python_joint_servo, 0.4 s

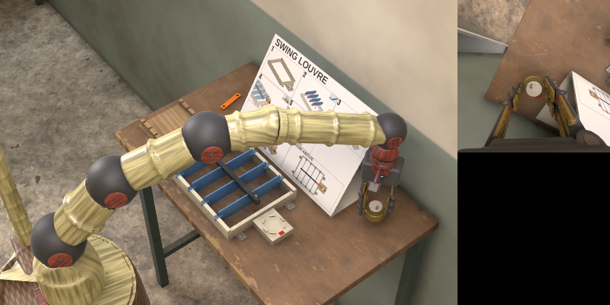R joints 17 42 15 49 0 73 -58, 775 -219 59, 0 0 -100, -66 75 0, 48. Torso joints 60. Base. Camera -43 -1093 1551, 29 61 -74, 88 -47 -4
arm.servo_j([0.288, 0.737, 0.265, 0.862, 0.004, 1.269, -1.015])
arm.gripper.move(0.048)
torso.move(0.060)
base.move(0.000, 0.000, 0.000)

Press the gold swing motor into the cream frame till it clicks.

arm.servo_j([0.302, 0.620, 0.318, 0.980, 0.004, 1.212, -0.721])
arm.gripper.move(0.037)
